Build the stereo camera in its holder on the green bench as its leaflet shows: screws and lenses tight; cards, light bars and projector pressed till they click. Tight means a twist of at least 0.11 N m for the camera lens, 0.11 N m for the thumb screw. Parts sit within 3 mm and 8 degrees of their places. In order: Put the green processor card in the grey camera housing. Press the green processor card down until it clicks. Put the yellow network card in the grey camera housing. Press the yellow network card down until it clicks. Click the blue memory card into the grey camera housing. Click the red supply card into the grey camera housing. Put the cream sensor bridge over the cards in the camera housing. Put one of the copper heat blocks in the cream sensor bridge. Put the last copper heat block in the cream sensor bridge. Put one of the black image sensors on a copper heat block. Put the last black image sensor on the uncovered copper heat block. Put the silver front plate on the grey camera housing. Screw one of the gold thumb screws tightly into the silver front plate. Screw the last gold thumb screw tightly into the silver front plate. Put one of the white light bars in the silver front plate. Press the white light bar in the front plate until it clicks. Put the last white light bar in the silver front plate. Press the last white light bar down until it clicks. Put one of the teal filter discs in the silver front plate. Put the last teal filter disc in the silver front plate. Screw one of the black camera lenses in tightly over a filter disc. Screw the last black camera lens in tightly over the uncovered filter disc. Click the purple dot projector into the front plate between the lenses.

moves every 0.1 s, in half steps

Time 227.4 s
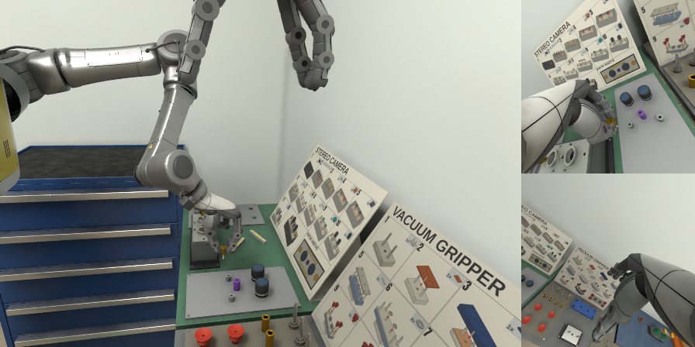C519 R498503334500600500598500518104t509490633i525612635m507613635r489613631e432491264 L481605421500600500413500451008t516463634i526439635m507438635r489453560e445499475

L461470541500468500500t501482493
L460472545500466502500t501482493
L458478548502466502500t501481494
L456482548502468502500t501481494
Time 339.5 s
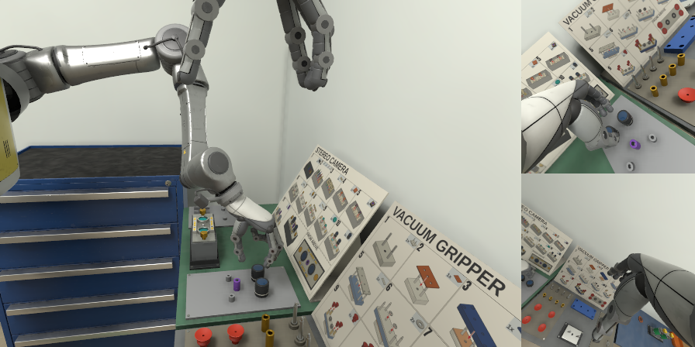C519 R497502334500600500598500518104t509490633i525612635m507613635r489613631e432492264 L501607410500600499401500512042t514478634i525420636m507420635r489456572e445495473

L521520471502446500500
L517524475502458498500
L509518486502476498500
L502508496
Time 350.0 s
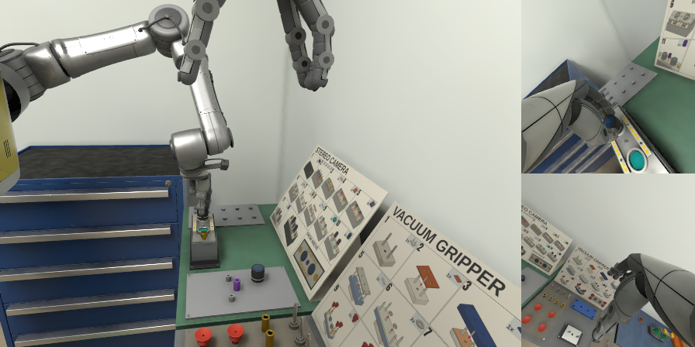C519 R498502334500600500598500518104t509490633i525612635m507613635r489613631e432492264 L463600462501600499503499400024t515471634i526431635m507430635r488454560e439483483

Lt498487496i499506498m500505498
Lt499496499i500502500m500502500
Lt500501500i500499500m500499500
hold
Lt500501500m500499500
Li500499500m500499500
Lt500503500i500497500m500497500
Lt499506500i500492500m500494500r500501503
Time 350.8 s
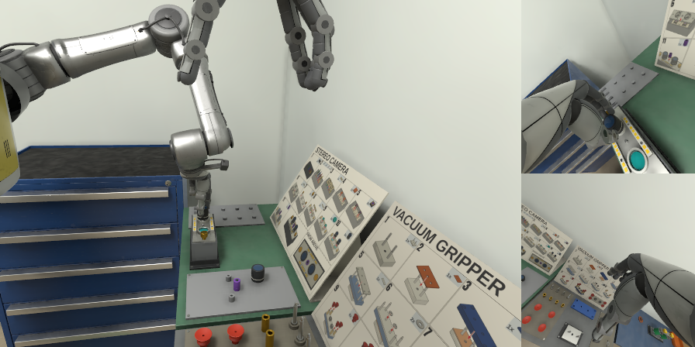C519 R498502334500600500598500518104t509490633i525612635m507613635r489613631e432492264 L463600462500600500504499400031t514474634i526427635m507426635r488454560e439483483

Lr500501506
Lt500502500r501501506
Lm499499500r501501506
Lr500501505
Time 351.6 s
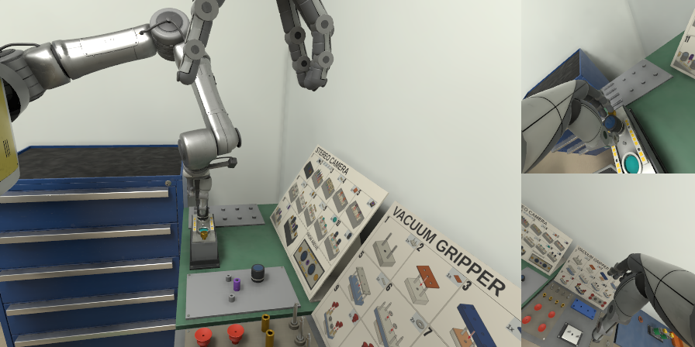C519 R497502334500600500598500518104t509490633i525612635m507613635r489613631e432492264 L463599462501600500530500405040t514478634i526421635m507422635r489456571e439485484

L498494502500396500500
L498496502498386500500e499544532
L498498502498386500500
L498498502498386500500
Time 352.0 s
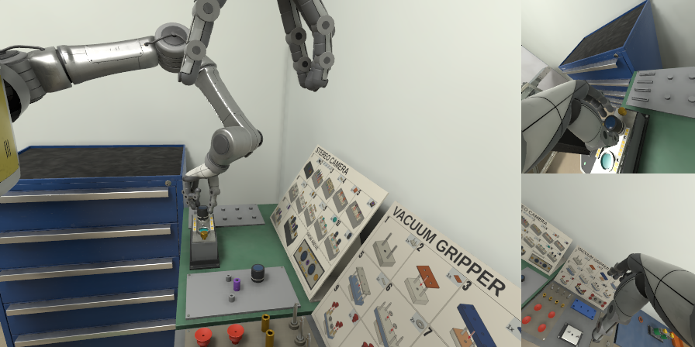C519 R498503334500600500598500518104t509490633i525612635m507613635r489613631e432492264 L463599462501600501586500448040t514478634i526421635m506422635r489456571e439493490

L496498502498384500500
L496500504498384500500e468528567
L498500504498386500500
L498500502498384498500
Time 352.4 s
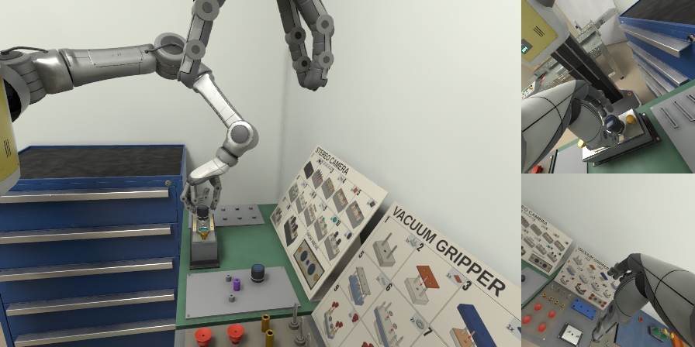C519 R498502334500600500598500518104t509490633i525612635m507613635r489613631e432492264 L463599462500600501592500539040t514478634i526421635m506422635r489456571e433498504

L496498502498384498500
L496498502496384498500e433502578
L496498502496384498500
L496498502498384498500
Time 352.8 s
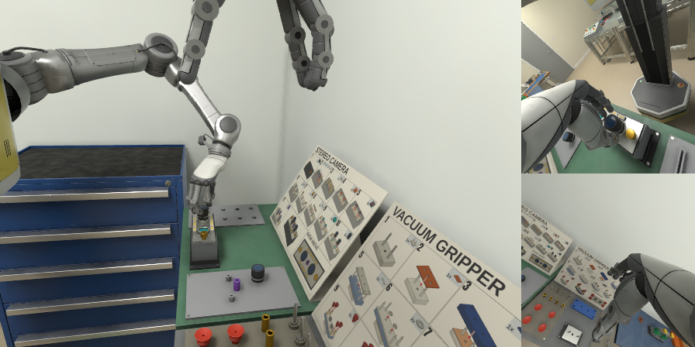C519 R497502334500600500598500518104t509490633i525612635m507613635r489613631e432492264 L463599462499600501531499595040t514478634i526421635m506422635r489456571e419498520

L496498502498384498500
L496498500498384498500
L496496498498384496500
L496496498498384496500
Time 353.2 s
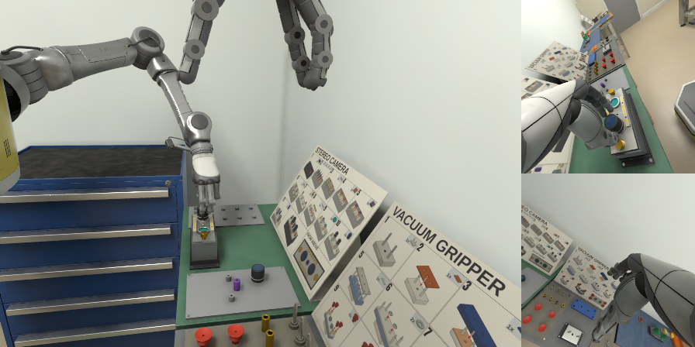C519 R497502334500600500598500518104t509490633i525612635m507613635r489613631e432492264 L463599462499600500448499586040t514478634i526421635m506422635r489456571e405493530

L498496498498384496500
L500496496500386498500e510492492
L498498498500386498500e510538506
L492504502502384500500e526568501
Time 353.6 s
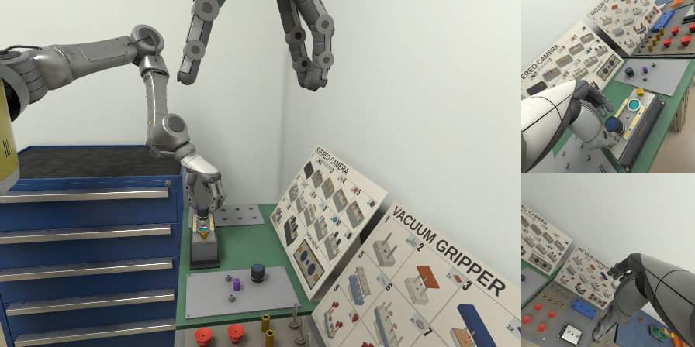C519 R498503334500600500598500518104t509490633i525612635m507613635r489613631e432492264 L463599462500600498402500518040t514478634i526421635m506422635r489456571e405492529

L492502502504384500500
L492502500504384500500
L496502498504388500500e589526429
L496502496504408500500
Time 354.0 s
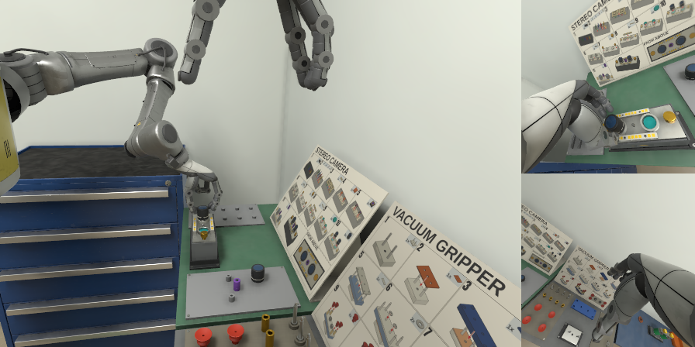C519 R498502334500600500598500518104t509490633i525612635m507613635r489613631e432492264 L463600462500600498415499447040t514478634i526421635m506422635r489456571e418501522

L496500496506430500500t500498500i500502500m500501500
L496498500504460500500t501494500i500505500m500505500e533504467
hold
Lt501495500i500505500m500505500
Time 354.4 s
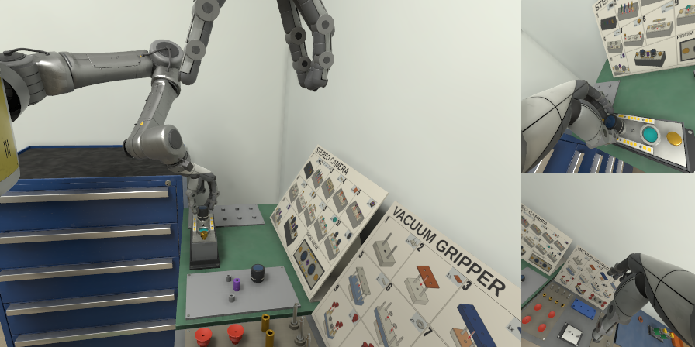C519 R497502334500600500598500518104t509490633i525612635m507613635r489613631e432492264 L462600462500600499437500422030t515473634i526426635m506426635r489456571e425503515

Lt501496500i500505500m500505500
Lt500501500i500505500m500505500
Li500505500m500505500
Lt500496499i499502499m500501499
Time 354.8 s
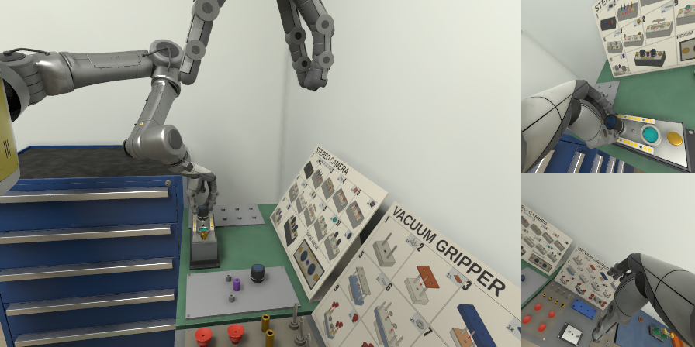C519 R498502334500600500598500518104t509490633i525612635m507613635r489613631e432492264 L463600462500600500437500422027t515473634i526430636m506431636r489456571e425503514

Lt501488498i499503499m500502499r500500499
Lt502481496i499506498m500505498r500500497
L498498500500504500500t502481495i499508498m500507497
L498500500500526500500t502481495i499509498m500508497r500500497
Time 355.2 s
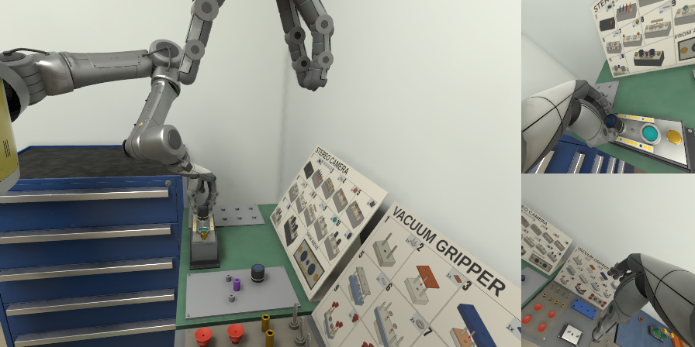C519 R497502334500600500598500518104t509490633i525612635m507613635r489613631e432492264 L463600462500600500434500425024t515470634i526430635m507431635r489456568e425503514

L500500502500552500500t501482495r500500497
L498498502500582500500t501482495i498510497r500500497e446488552
L498498502498604498500t501482495r500500497e426480561
L498498502498614498500t501482495r500499497
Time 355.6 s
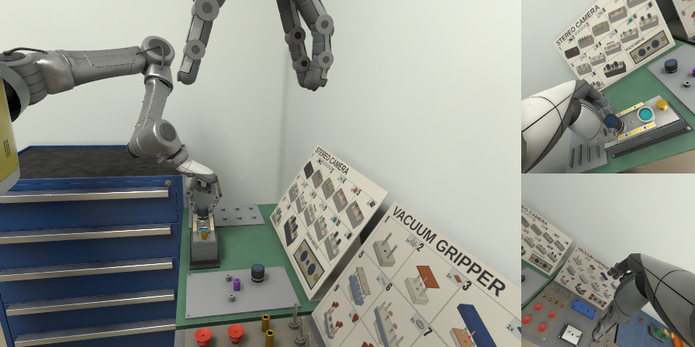C519 R497502334500600500598500518104t509490633i525612635m507613635r489613631e432492264 L463600462500600500402500478024t515470634i526430635m507431635r489456564e415500524

L496498500498616500500t501482495i499509498r500499497
L496498500498616500500t501482495r500499497
L496498500498616500500t501482495r500499498
L496498500498616500500t501482495
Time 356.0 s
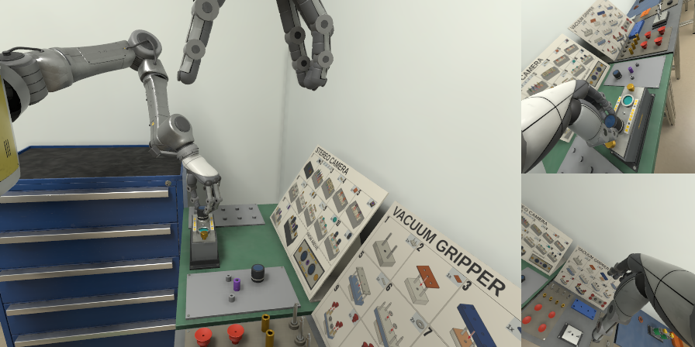C519 R497502334500600500598500518104t509490633i525612635m507613635r489613631e432492264 L463600462500600501419499559023t515470634i526430636m507431635r489454561e402495532

L498498500496616500500t501482495r500499499
L498498500496616500500t501483495i498510497e553478458
L498498500498616500500t501482495e559504460
L496498500500616502500t501482495e557542470
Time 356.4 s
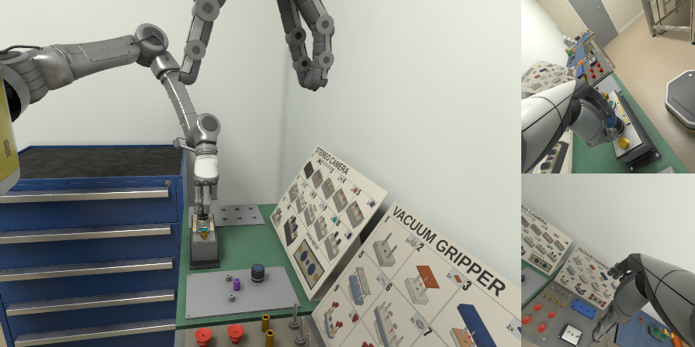C519 R498503334500600500598500518104t509490633i525612635m507613635r489613631e432492264 L463600462502600499492501600024t515470634i526430636m507431635r489454560e410491526

L496498502502616502500t501482495e559562470
L496500502502614502500t501482495
L498500502502614502500t501482495
L498498500502616502500t501483495m500509497
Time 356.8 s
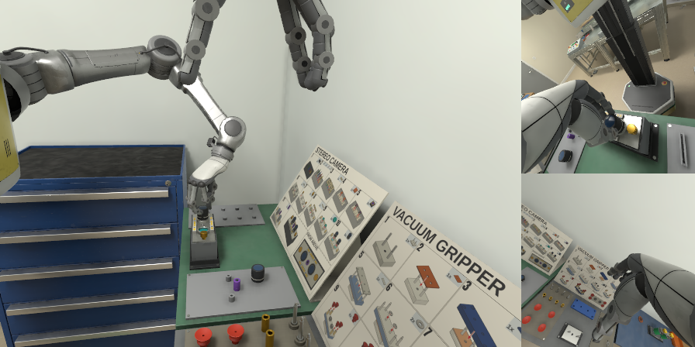C519 R498503334500600500598500518104t509490633i525612635m507613635r489613631e432491264 L463600462501600499569500572024t515470634i526429636m506430635r489454560e422500517

L498498502504614502500t501483495
L498500502504614500500t501483495
L496500502502614500500t501483495e555488414
L498498502502614500500t500483495
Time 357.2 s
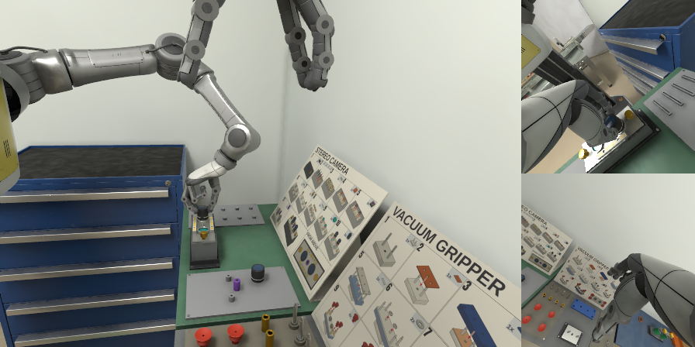C519 R498503334500600500598500518104t509490633i525612635m507613635r489613631e432491264 L463600461501600499600499506024t515470634i526430636m507431635r489454560e434499501

L498500502504614500500t500483495
L498500502504614500500t500482495m500508497
L498498504502616500500t500482495
L498498504502614500500t500482495e508458454
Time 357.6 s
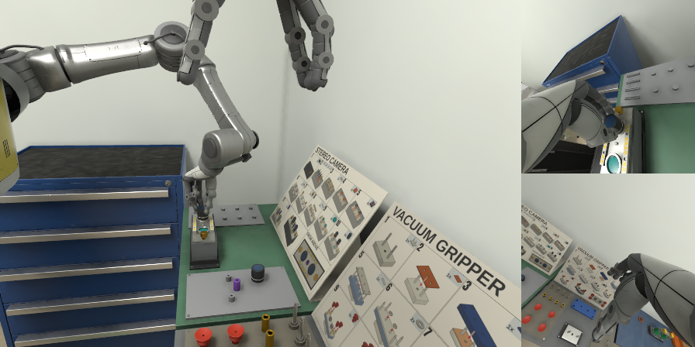C519 R497502334500600500598500518104t509490633i525612635m507613635r489613631e432492264 L462600462500600499562500422024t515471634i526430635m507431635r489454560e439493489

L498500502502610498500t500482495i499509498
L498498502502592498500t500482495
L498498502500570500500t500482495
L500500502500538500500t500482495
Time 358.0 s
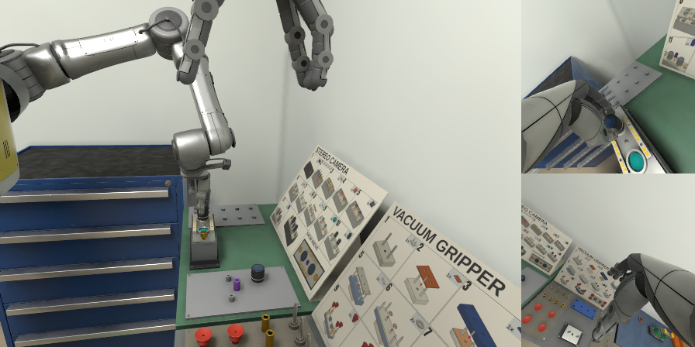C519 R497502334500600500598500518104t509490633i525612635m507613635r489613631e432492264 L462600462500600500505500400024t515471634i526430636m507431635r489454560e439485484

Lt500482495
Lt500482495
Lt500482495
Lt500486497i499506498m500506498
Lt500495499i500502499m500502499
Lt500501500i500499500m500499500
hold
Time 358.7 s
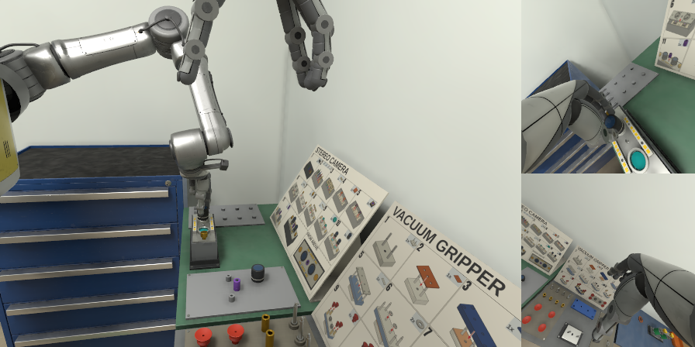C519 R498502334500600500598500518104t509490633i525612635m507613635r489613631e432492264 L463600462500600500503500400027t515473635i526429636m507430635r489454560e439484484

Li500499500m500499500
L498498500500500500500t500501500i500499500m500499500
Lt500503500i500497500m500497500
Lt499506500i500493500m500492500r500501503
Lm500491500r500502506
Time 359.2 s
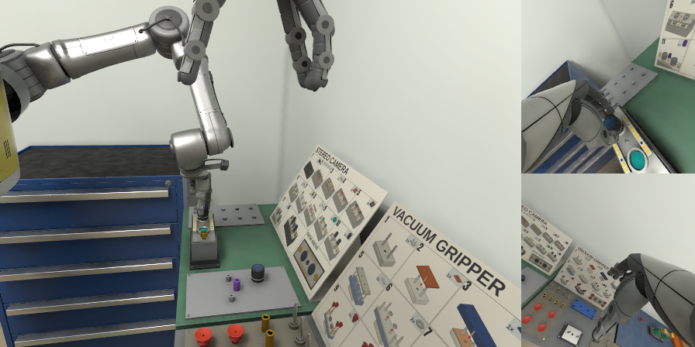C519 R498503334500600500598500518104t509490633i525612635m507613635r489613631e432492264 L463600462500600500503500400037t514477634i526424636m507424635r489455562e439484483

Lt500502500m500495500r500503507
L496500502m500499500r500501506
Lr500500505
L498500502500496500500
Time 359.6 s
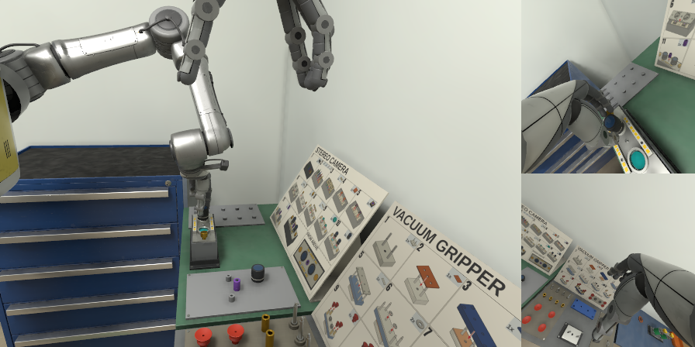C519 R498502334500600500598500518104t509490633i525612635m507613635r489613631e432492264 L463600462500600500503500400040t514478634i526421636m507421635r489456570e439484484

L498498502500474500500r500500502
L498496502500446500500e506520504
L498496502500418500500
L498496502498396500500
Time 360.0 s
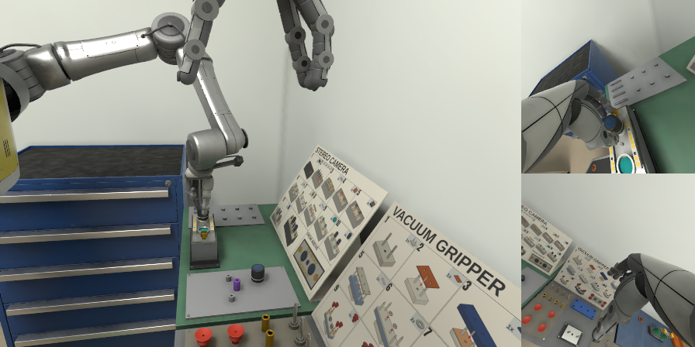C519 R498503334500600500598500518104t509490633i525612635m507613635r489613631e432492264 L463599462500600501547500412040t514478634i526421636m507421635r489456571e440488485

L498496502498386500500
L496496504498384500500e492540542
L496498504498386500500
L496500502498386500500
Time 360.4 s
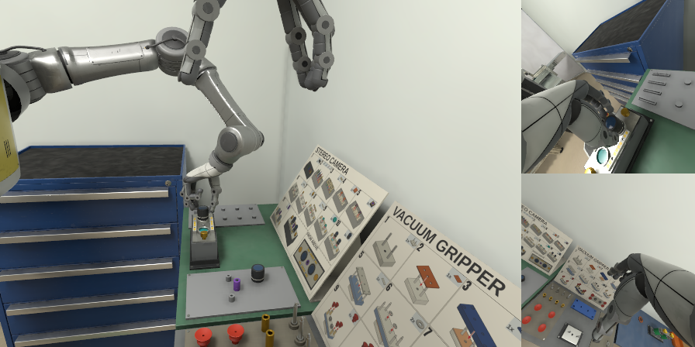C519 R498502334500600500598500518104t509490633i525612635m507613635r489613631e432492264 L463599462500600500597500477040t514478634i526421636m507421635r489456571e438495494

L498500502498386500500
L498498502498384500500e459520572
L496498504498384498500
L496500504498384498500
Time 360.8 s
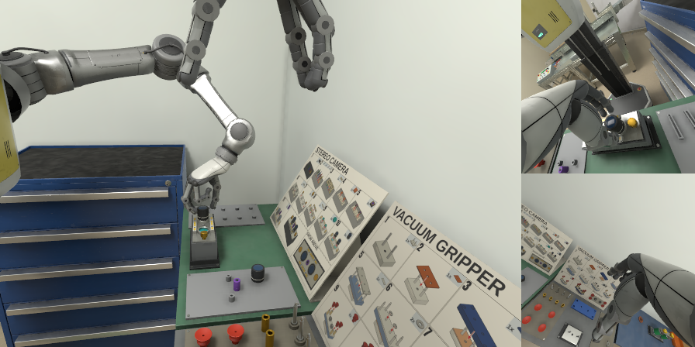C519 R498503334500600500598500518104t509490633i525612635m507613635r489613631e432492264 L463599462500600501581499558040t514478634i526421636m507421635r489456571e429499509

L496498502498384498500
L496498502496384498500e427498575
L496498502496384498500
L496498502498384498500
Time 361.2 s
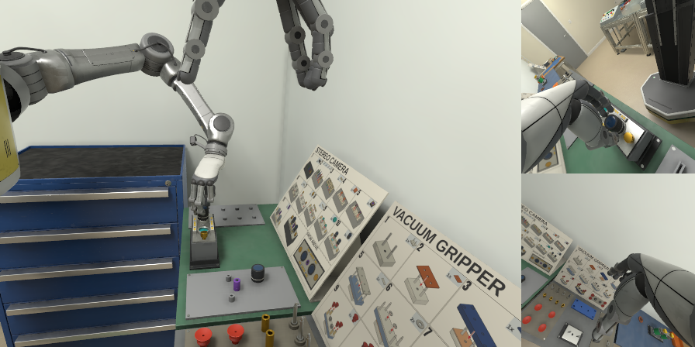C519 R497502334500600500598500518104t509490633i525612635m507613635r489613631e432492264 L463599462500600501510499600040t514478634i526421636m507421635r489456571e415498524

L496498500498384498500
L496498500498384498500
L496498498498384498500
L496496498498384496500
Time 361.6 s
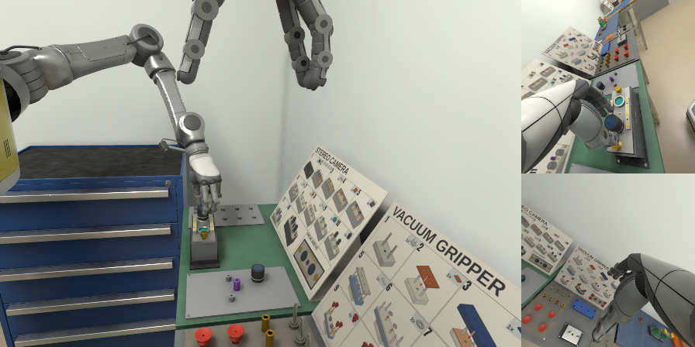C519 R497502334500600500598500518104t509490633i525612635m507613635r489613631e432492264 L463599462499600500440499580040t514478634i526421636m507421635r489456571e405491529

L498494496500386496500e510490490
L498496498500386498500e510538504
L492502502502384500500e526564501
L490504504504384500500e557556474
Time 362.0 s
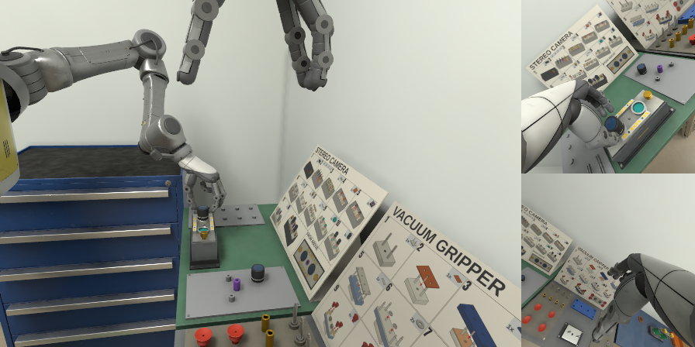C519 R497502334500600500598500518104t509490633i525612635m507613635r489613631e432492264 L463599462500600498400499496040t514478634i526421636m507421635r489456571e407495529

L492504500504386500500e584536443
L496502498504388500500e589524429
L496502496504406500500
L496500496504430500500t500497500i499503500m500502500
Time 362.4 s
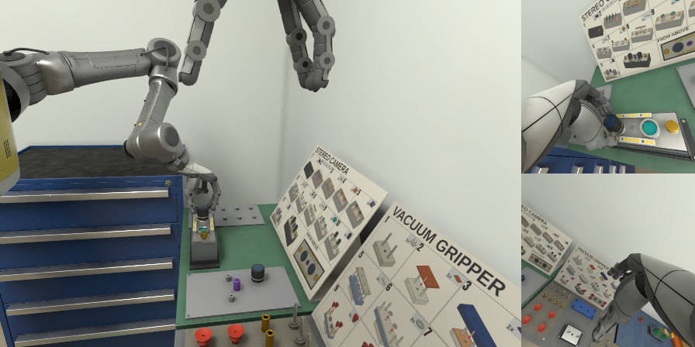C519 R498503334500600500598500518104t509490633i525612635m507613635r489613631e432492264 L463600462500600498429499430040t514478634i526421636m507421635r489456571e422502518

L496498498504462500500t501494500i499506500m500505500
L496498500504486500500t501494500i500506500m500505500
Lt501495500i500506500m500505500
Lt501495500i500506500m500505500
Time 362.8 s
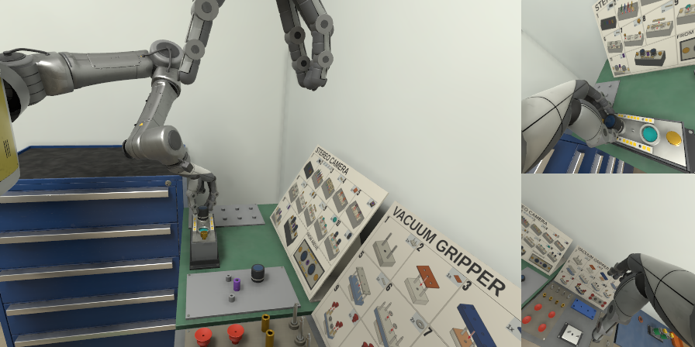C519 R497502334500600500598500518104t509490633i525612635m507613635r489613631e432492264 L462600462500600500437500422028t515472635i526428636m507427635r489456571e426503514

Lt500500499i500502500m500505500
Li500501499m500505500
Lt501494499i499505499m500502499
Lt501487498i499508498m500503498r500500497
Lt502484497i499509498m500505498
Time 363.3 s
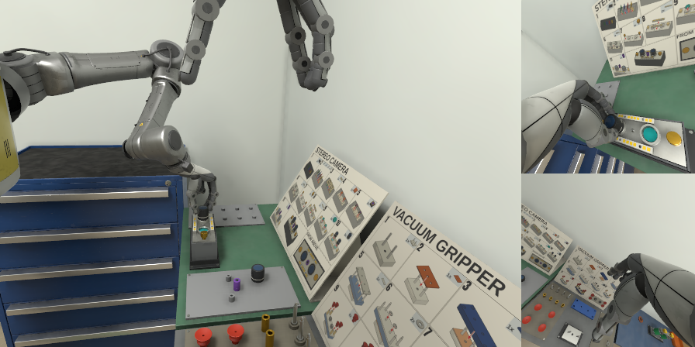C519 R498502334500600500598500518104t509490633i525612635m507613635r489613631e432492264 L463600462500600500437500422025t515471634i526430636m507430635r489456570e426503514

L498498500500504500500t501486497m500505498r500500497e500494500
L498498502500526500500t501487497r500500497e487490515
L498498502500554500500t501486497r500500497
L498498502498582500500t501486497r500500497e444490554
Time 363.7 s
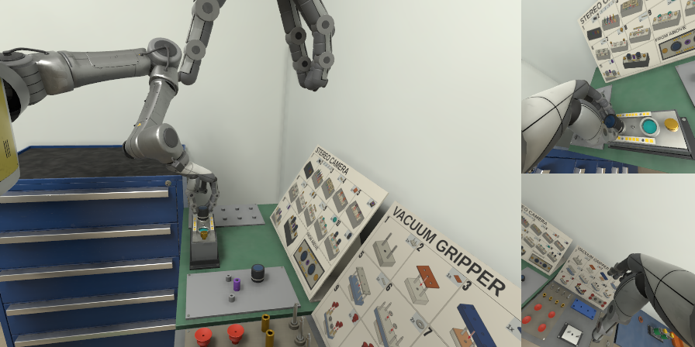C519 R498503334500600500598500518104t509490633i525612635m507613635r489613631e432492264 L463600462500600501419500442024t515470635i526430636m507430635r489456565e423502517

L498498502498604500500t501484495i499510497m500506497r500499497
L496498502498614498500t502482495m500507497r500499497e414486565
L496498502498616498500t502481494i498511497r500499497e412496561
L498498500498616500500t502482495
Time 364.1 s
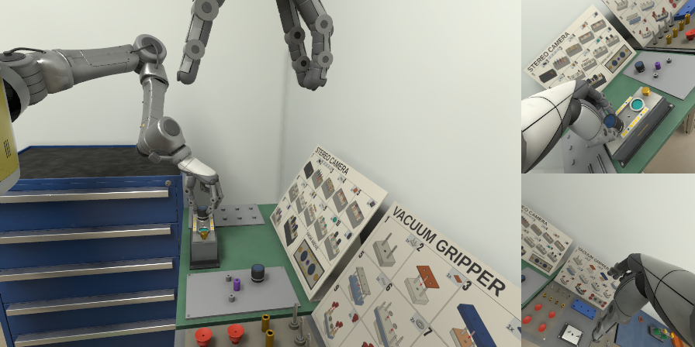C519 R497502334500600500598500518104t509490633i525612635m507613635r489613631e432492264 L463600462500600501402499520024t515470634i526430636m507430635r489455562e407499530

L498498500498616500500t502482495r500499498
L498498500496616498500t502482495
L498498500496616500500t501482495r500499499
L498498500498616500500t501482495e554474456
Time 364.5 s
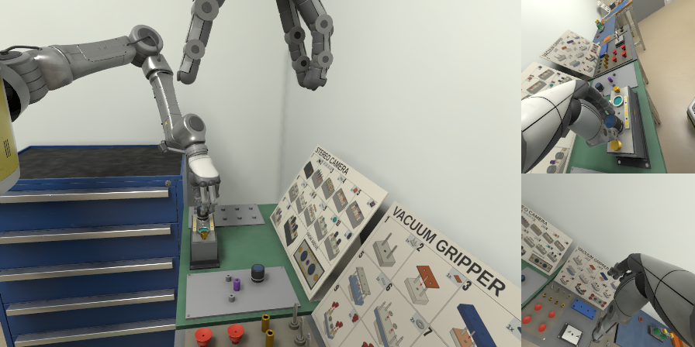C519 R497502334500600500598500518104t509490633i525612635m507613635r489613631e432492264 L463600462501600500451500587024t515470634i526430636m507430635r489454560e404492530

L498496500498616500500t501482495e557508462
L498496500500616502500t502482495e555546472
L498498502502614502500t502482495
L498498504502614502500t502482495
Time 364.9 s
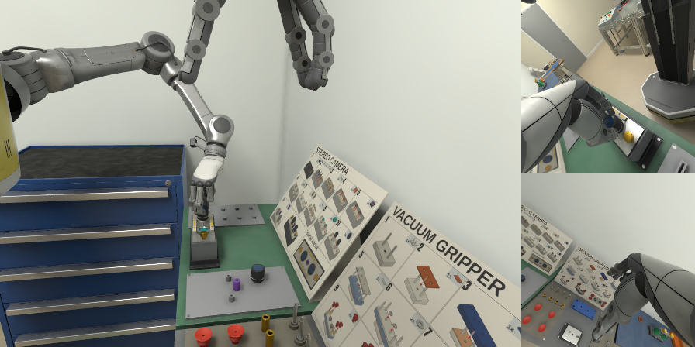C519 R498502334500600500598500518104t509490633i525612635m507613635r489613631e432492264 L463600462502600499533500594024t515470634i526429636m507430635r489454560e415497523

L498498500502616502500t501482495
L498498500502616502500t501483495m500508497
L498498500502616502500t501483495e567516422
L496498502502614500500t501483495e557518428
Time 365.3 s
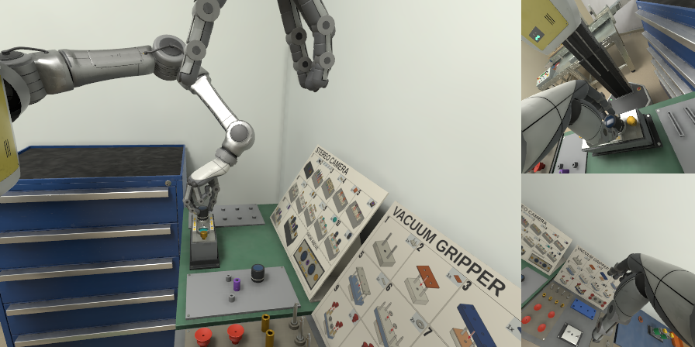C519 R498503334500600500598500518104t509490633i525612635m507613635r489613631e432492264 L463600462501600499593500537024t515470634i526430636m507430635r489454560e430500509

L498498502504614500500t501482495
L498498502504614500500t501482495
L498498502502614500500t501482495
L498498502502614500500t501482495e526466435
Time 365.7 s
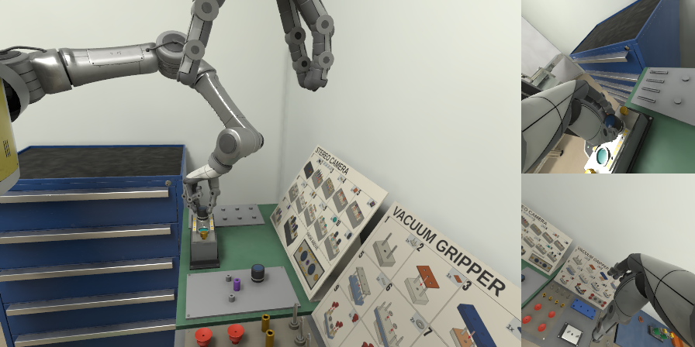C519 R498503334500600500598500518104t509490633i525612635m507613635r489613631e432492264 L463600462500600499589499455024t515470634i526430636m507430635r489454560e437498495

L498498502502614500500t501482495
L498498502502614498500t501482495m500507498
L498498502502610498500t501482495
L498498502502594500500t501482495
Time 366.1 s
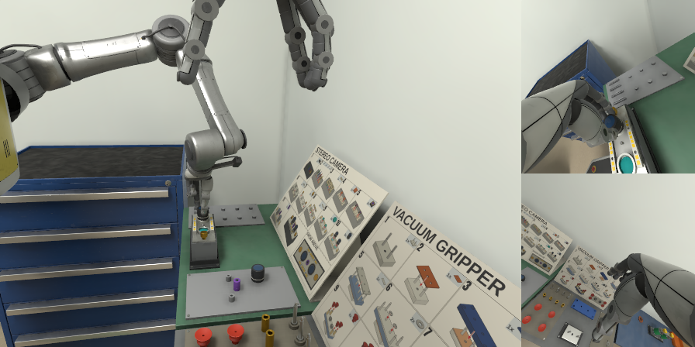C519 R497502334500600500598500518104t509490633i525612635m507613635r489613631e432492264 L463600462500600499527499404024t515470634i526430636m507430635r489454560e439489487

L498498502502570500500t501482495
L498498502502538500500t501482495e500484488
Lt501482495
Lt501482495
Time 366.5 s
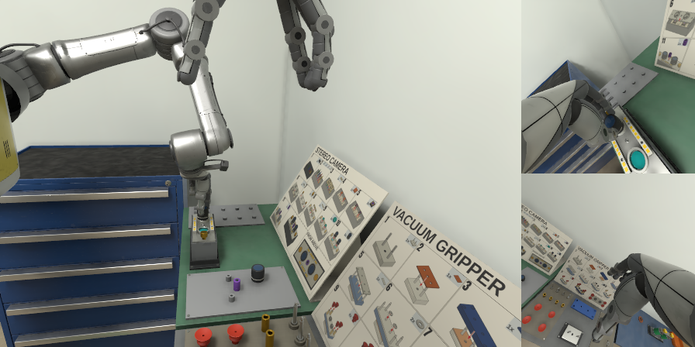C519 R498503334500600500598500518104t509490633i525612635m507613635r489613631e432492264 L463600462500600500503500400024t515470634i526430636m507430635r489454560e439485484

Lt501482495
Lt501486497i499508498m500505498
Lt500495499i500503499m500502499
Lt500501500i500499500m500499500
hold
Li499499500m500499500
Lt500500499i500499500m500499500
Lt500502500i500497500m500497500
Lt499506500i500493500m500493500r500501503
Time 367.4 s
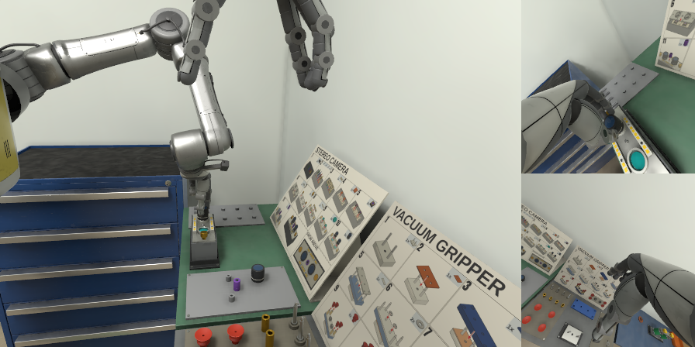C519 R498503334500600500598500518104t509490633i525612635m507613635r489613631e432492264 L463600462500600500504500400029t515473634i526428636m507428635r489454560e439485484

Lt499506500r500502506
Lt500503500r500502508
Lr500502507
Lt500499500i500500499r500501505
